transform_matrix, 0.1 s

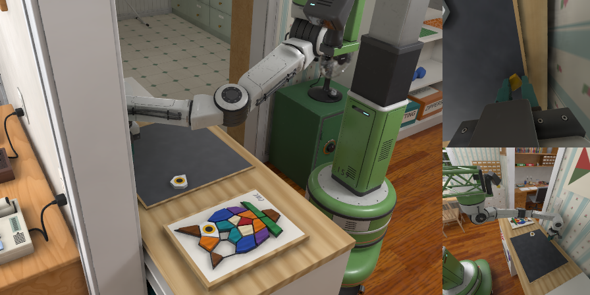R 919 -148 54, 0 0 -100, 100 2 0, 23. Base. Camera 1259 919 818, -46 -70 -55, -84 54 3
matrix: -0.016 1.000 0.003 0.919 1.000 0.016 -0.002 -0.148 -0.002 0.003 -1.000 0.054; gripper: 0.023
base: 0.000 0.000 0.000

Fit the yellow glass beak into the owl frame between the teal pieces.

matrix: 0.058 0.998 0.003 0.910 0.998 -0.058 -0.002 -0.113 -0.002 0.003 -1.000 0.070; gripper: 0.017
